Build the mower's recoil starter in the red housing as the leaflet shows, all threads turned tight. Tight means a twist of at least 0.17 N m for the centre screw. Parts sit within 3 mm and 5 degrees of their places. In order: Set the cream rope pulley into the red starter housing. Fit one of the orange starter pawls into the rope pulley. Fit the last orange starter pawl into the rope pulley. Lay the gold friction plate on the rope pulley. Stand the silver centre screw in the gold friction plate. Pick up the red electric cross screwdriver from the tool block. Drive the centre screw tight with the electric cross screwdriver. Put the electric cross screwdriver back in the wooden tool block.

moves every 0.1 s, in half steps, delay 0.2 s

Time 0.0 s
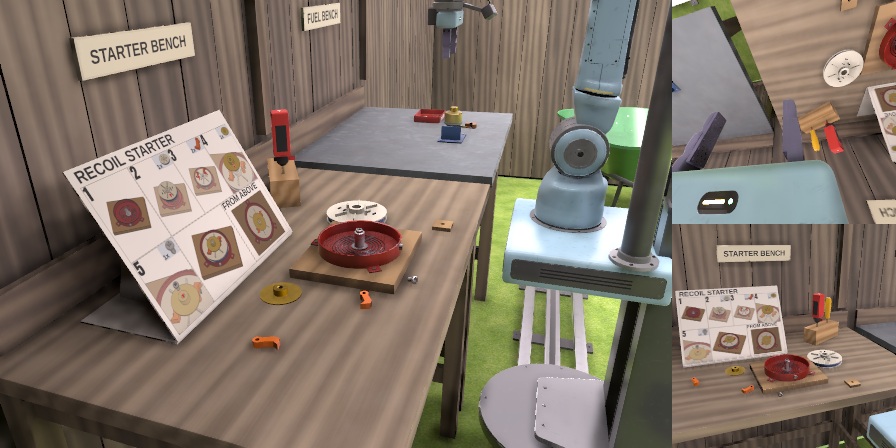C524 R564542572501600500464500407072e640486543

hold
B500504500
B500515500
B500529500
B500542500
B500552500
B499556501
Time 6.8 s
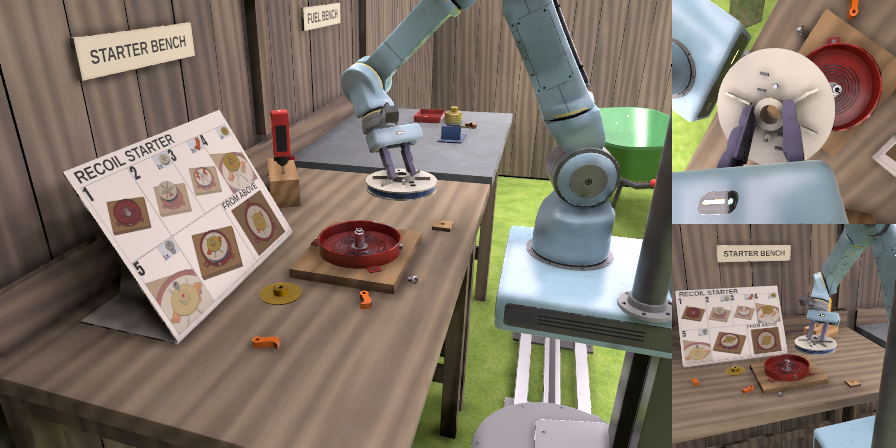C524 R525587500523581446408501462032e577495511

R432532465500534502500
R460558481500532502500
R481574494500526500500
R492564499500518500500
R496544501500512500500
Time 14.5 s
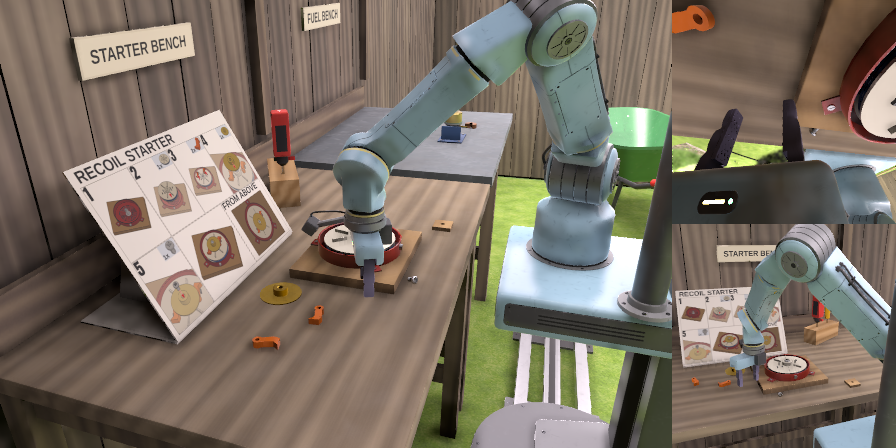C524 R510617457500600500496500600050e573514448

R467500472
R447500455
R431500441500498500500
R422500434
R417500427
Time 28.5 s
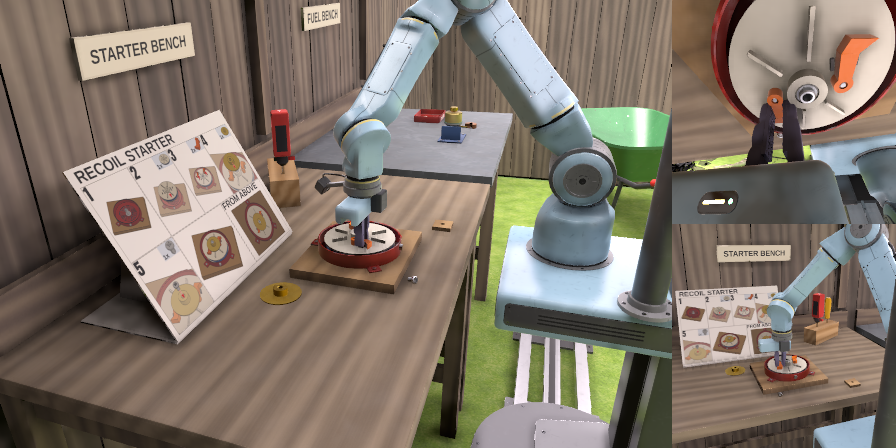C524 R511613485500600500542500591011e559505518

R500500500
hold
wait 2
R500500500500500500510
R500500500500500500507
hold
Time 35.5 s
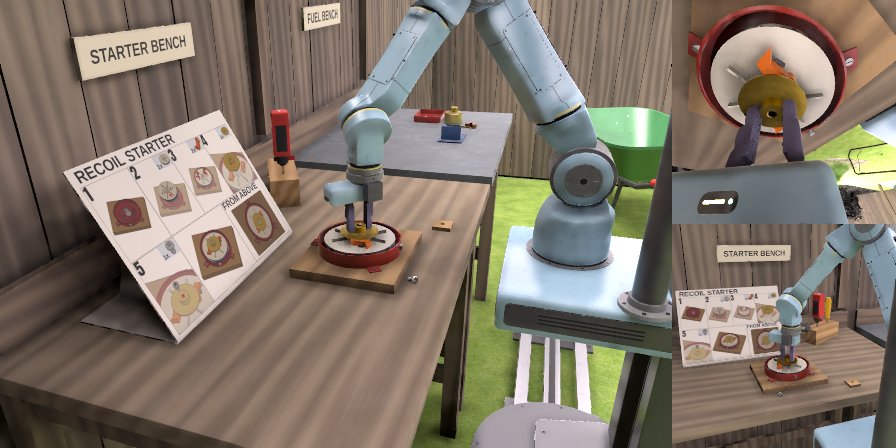C524 R513610494500600501591500541025e565501515

R500502500500500500508
hold
hold
R500496500
R502490500
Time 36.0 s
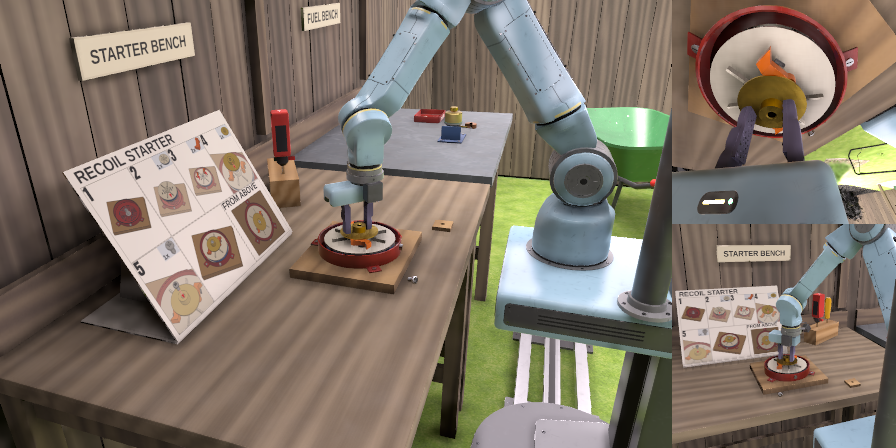C524 R513610494500600501591500541033e565501515

R504480501500498500500
R504470499500496500500
R509470489500490500500
R519476476500482500500
R534494458500472500486
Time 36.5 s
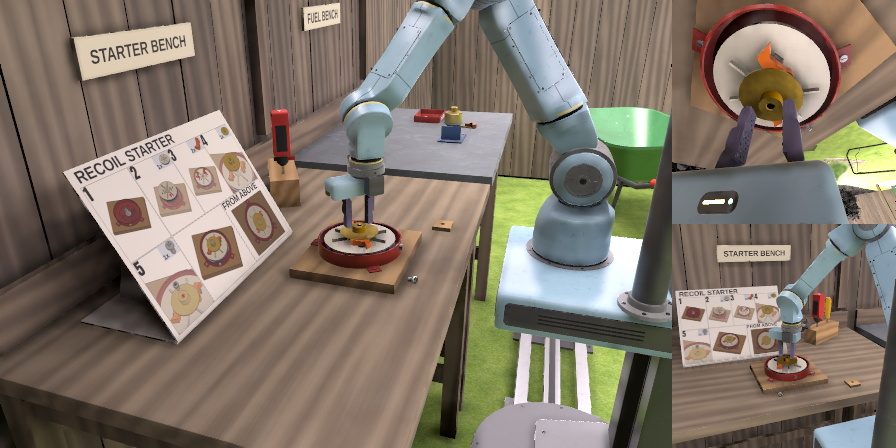C524 R513606494500600501591500542033e568499515

R548516438500462500500
R555534428500456500500
R558542427498456500500
R550542438498460500500
R539538450500466500500
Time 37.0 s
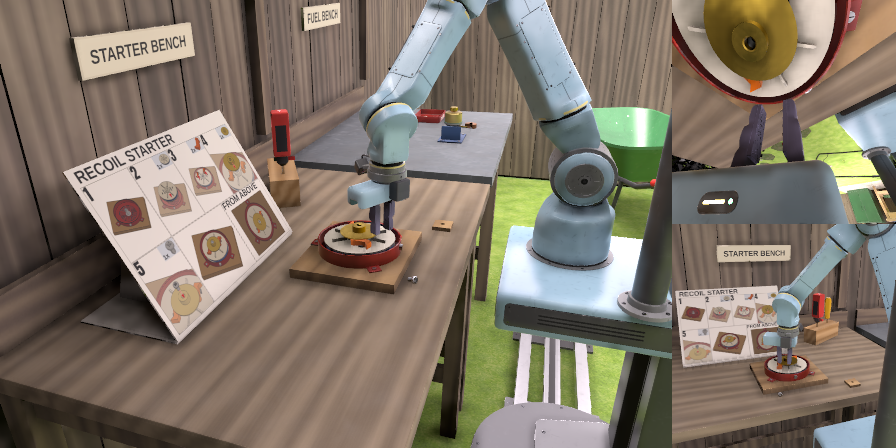C524 R523607481499600501575500566019e571497511

R524532469500476498500
R512522485498486498500
R504512497498492500500
R500504498
hold
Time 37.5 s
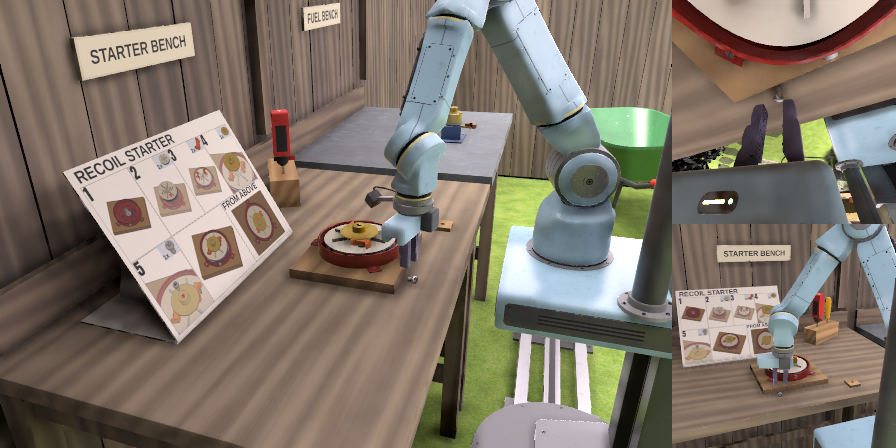C524 R532616469500600500554500584019e565500505

hold
hold
R500504500500506500500
R502506498500514500500
R504512497500524500500
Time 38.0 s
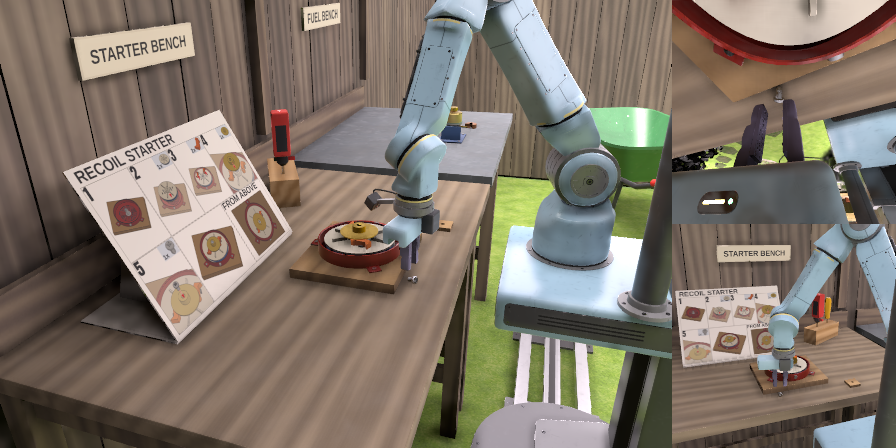C524 R532617469500600500553500585019e565500505

R505516495500530500500
R505522493500528500500
R505522495500522500500
R504522499500514500500
R500520500500506500500
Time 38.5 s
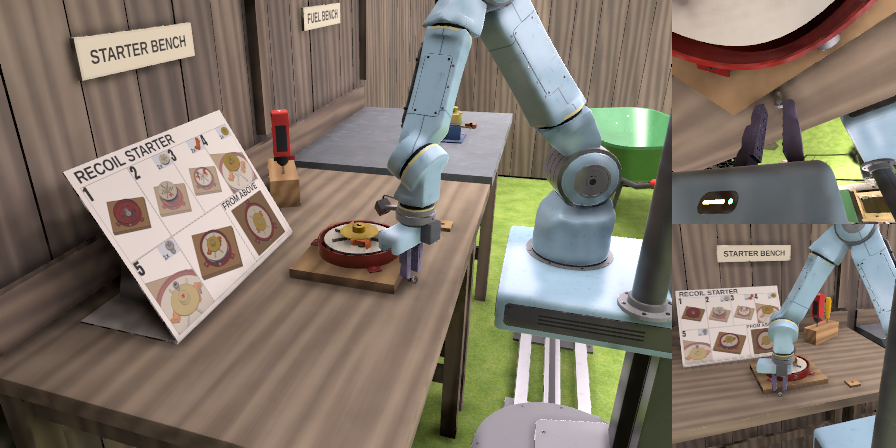C524 R533621468500600500571500570019e563501501

R500516500
R500510498
hold
R500500500500500500481
R498500500
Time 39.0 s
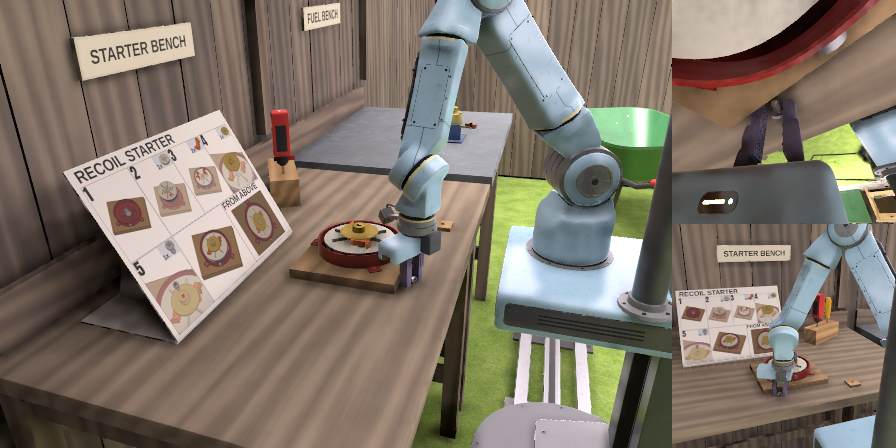C524 R533625467500600500574500567019e560503499

R496500498
hold
hold
hold
R501500496
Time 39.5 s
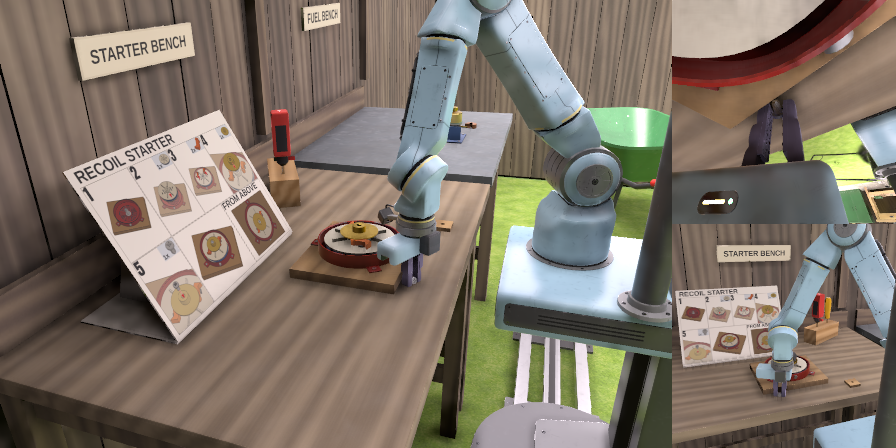C524 R533625467500600500574500567013e560504498

R501500490
R504500484
R504500480
R504500480
R502500486
hold
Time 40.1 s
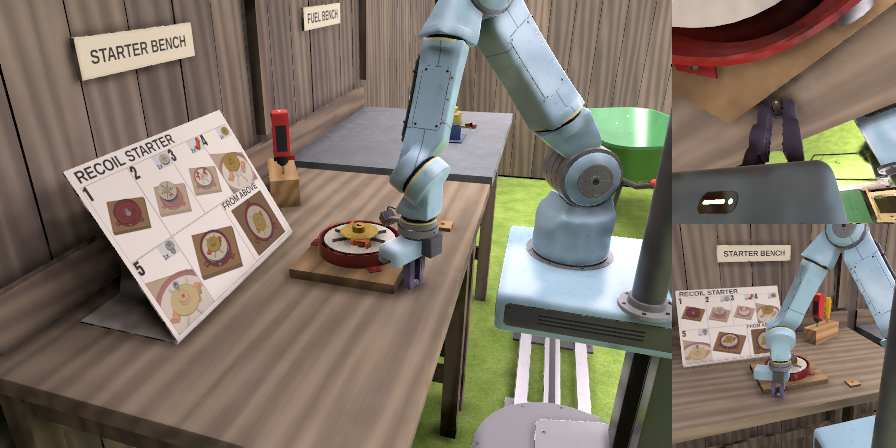C524 R533625464500600500574500567013e560504496

R500500498
hold
hold
R500500500500500500510
R500500500500500500508
hold
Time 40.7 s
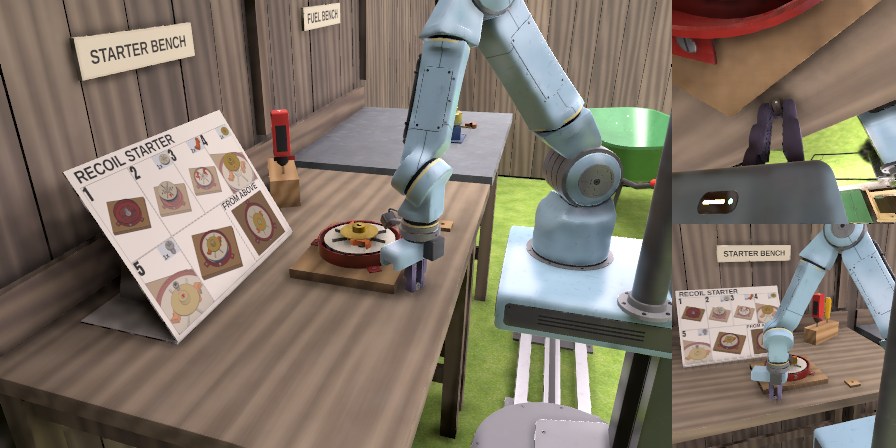C524 R534625462500600500574500567013e560504495

hold
R500496500
R502492502
R501484504500494500500
R499476504500486500500
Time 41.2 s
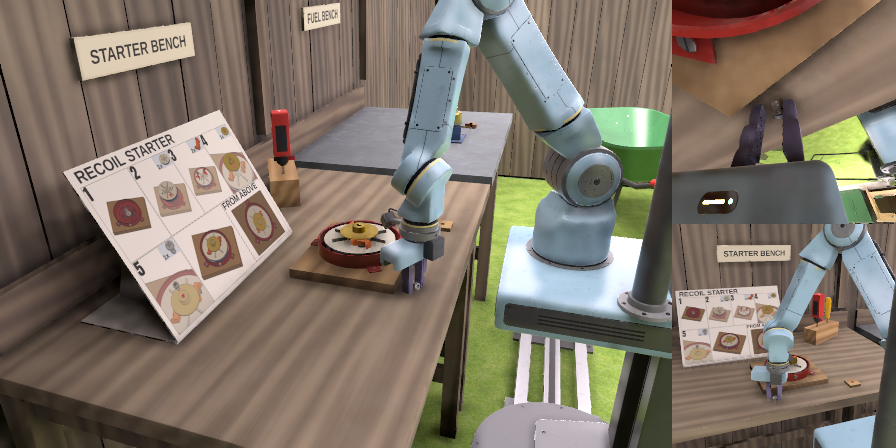C524 R534625462500600500574500567021e560504495

R493472505502478500500
R491472507500474500500
R491478509500474500497
R491488509500478500500
R493496505500486500500
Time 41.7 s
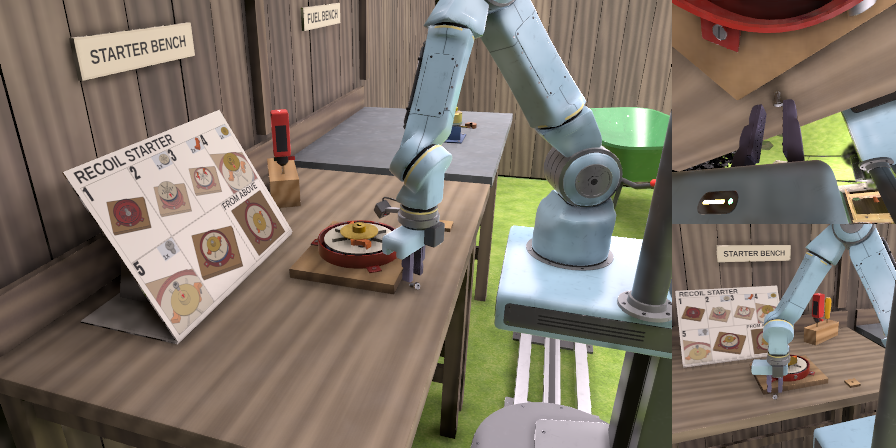C524 R533620463500600500565500576021e563501500

R498500502500494500500
hold
hold
hold
hold
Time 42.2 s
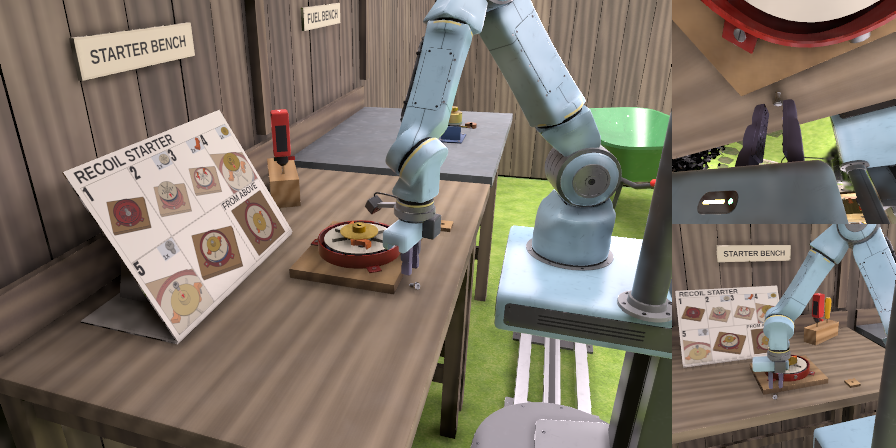C524 R532617465500600500554500584018e564501502

hold
R500500500500510500500
R500500498500522498500
R501500496498538498500
R501500496496552498500
R501498494496568498500
R501500492496578498500
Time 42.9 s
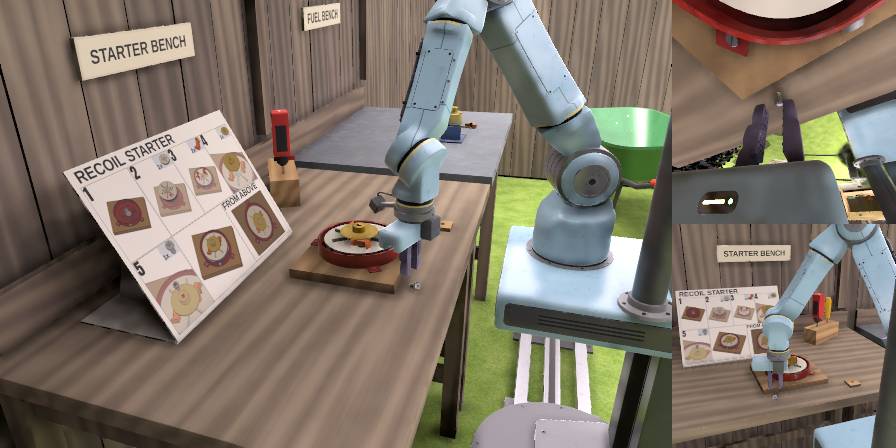C524 R532617465501600500567500574018e564501501

R501500492496584499500
R501500492496584499500
R501500492496582499500
R501500494496578499500
R499500494496580499500
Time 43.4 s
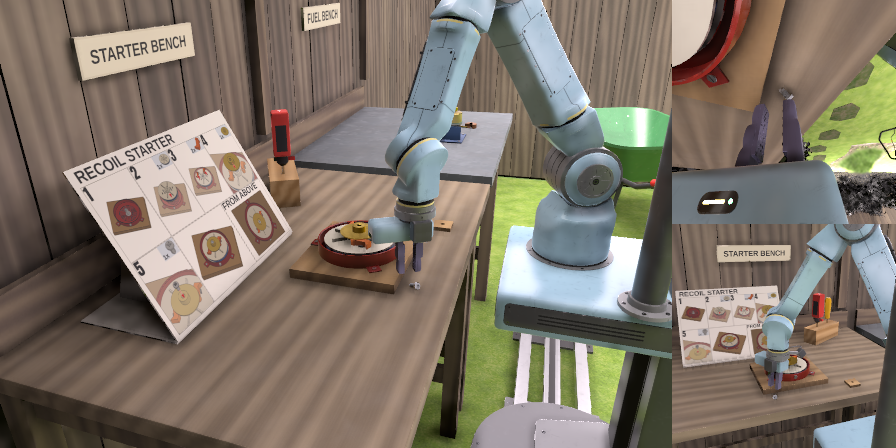C524 R532617463500600496599500512018e567499497

R499500492496582501500
R499500492496584501500
R501498494496584503500
R499500496498582504500
R501500494498584504500
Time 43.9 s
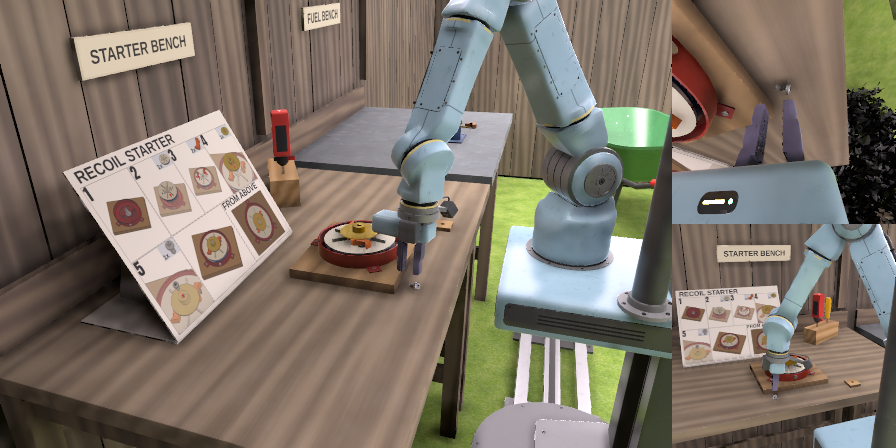C524 R532617461495600494580500439018e571498489

R501500494498582504500
R501500496498578504500
R499500496499580504500
R499500494499582504500
R501500494499584504500
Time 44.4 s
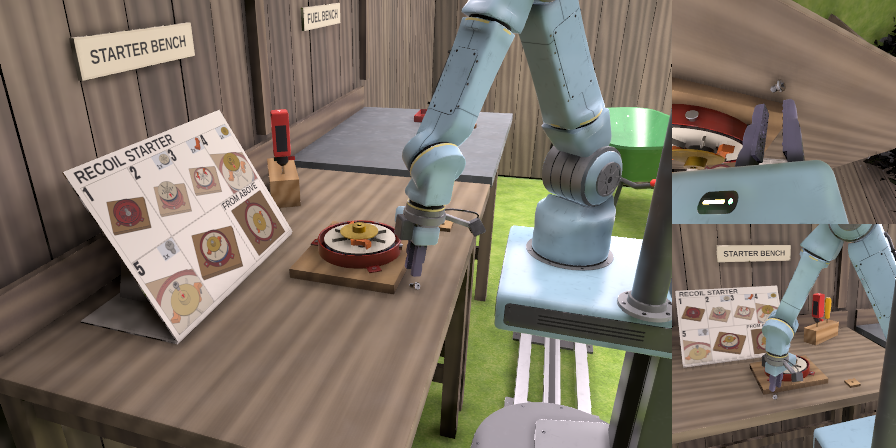C524 R532617460487599498515500401018e577497479

R502502496502582502500
R502502496502574502500
R501500496502562502500
R500500498500544502500
R500500500500528500500e509506477
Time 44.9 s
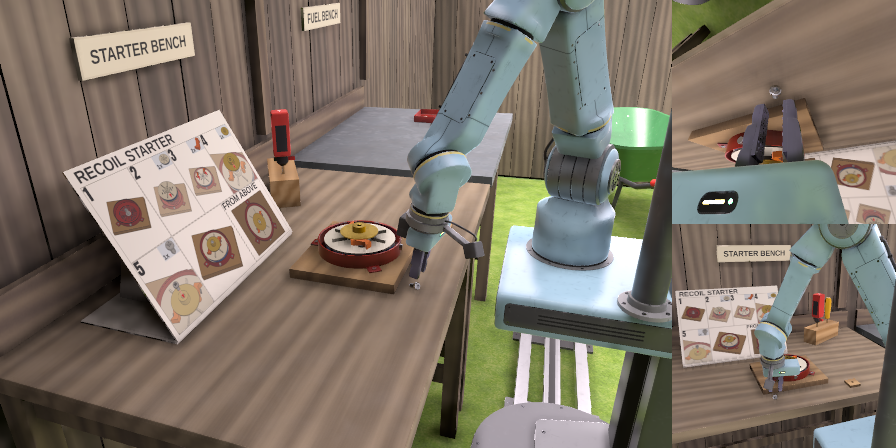C524 R532617459486599509449501414018e583499465

R500500500502514500500
hold
R500500500
R500500502
hold
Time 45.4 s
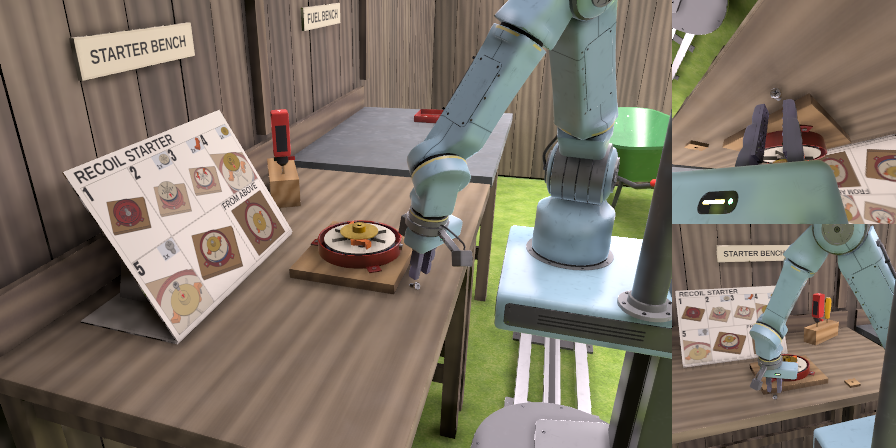C524 R532617458488598514426500433018e586501459

R500504502
R500510502498502500500
R498520504498504500500
R498526504500506500500
R500528502
